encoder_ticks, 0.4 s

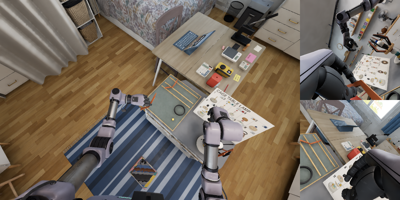R joints -10 9 129 -5 -84 18, 398 -335 345, 1 -5 -100, 96 -27 2, 14, tips 14 32 125, 22 62 125, 5 62 126, -11 40 66, -27 38 59. L joints 19 2 66 86 -89 -114, 484 31 246, 22 -73 -65, 25 69 -69, 0, tips 14 -37 123, 21 -56 125, 5 -45 63, -12 -43 56, -28 -41 50. Torso joints 639. Base. Head 5 69. Camera 216 5 1006, 36 3 -93, 9 -100 0
1931,2153,3521,1987,1098,2255,14,14,32,125,22,62,125,5,62,126,-11,40,66,-27,38,59,2266,2067,2796,3022,1040,747,0,14,-37,123,21,-56,125,5,-45,63,-12,-43,56,-28,-41,50,639,0,0,2048,2106,2829

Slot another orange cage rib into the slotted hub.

1927,2293,3505,2375,1289,2087,14,14,32,125,21,62,125,5,62,126,-12,40,66,-27,38,59,2410,1982,2614,2983,981,590,0,17,-48,120,20,-45,120,5,-45,63,-12,-43,56,-28,-41,50,639,0,0,2048,2106,2830
